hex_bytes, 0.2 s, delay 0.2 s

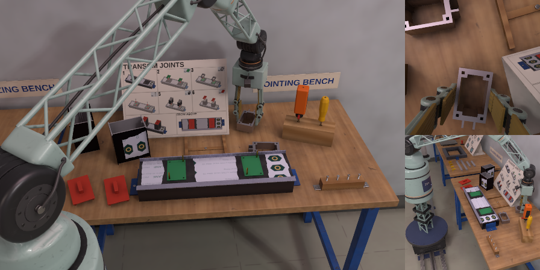R 161 949 1337, 0 100 0, -93 0 36, 63. Base. Camera 993, -2 61 79, 100 3 0

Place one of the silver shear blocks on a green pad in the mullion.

8CD7DC5DC7FB808B38B2E800800800
